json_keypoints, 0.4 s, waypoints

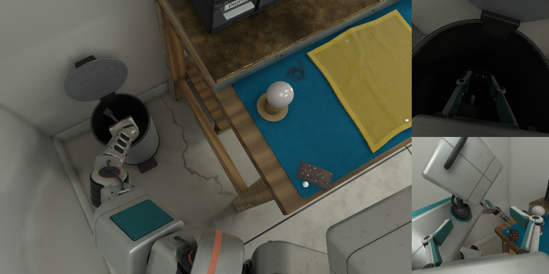R 378 -91 1073, -33 94 -7, 94 33 7, 144. L 614 761 279, 33 38 -87, 75 -66 0, 45. Camera 281 321 1602, 27 5 -96, 28 -96 3
{"right": {"points": [417.9, -204.0, 1081.7, 301.4, -118.3, 1066.9, 455.5, -63.7, 1078.8]}, "left": {"points": [574.2, 715.8, 382.7, 638.3, 739.5, 278.8, 589.3, 782.7, 278.9]}}

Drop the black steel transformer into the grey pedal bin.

{"right": {"points": [417.9, -204.4, 1081.3, 301.3, -118.8, 1066.6, 455.4, -64.0, 1078.4]}, "left": {"points": [573.5, 715.2, 382.7, 647.6, 730.1, 278.6, 578.2, 791.2, 279.0]}}
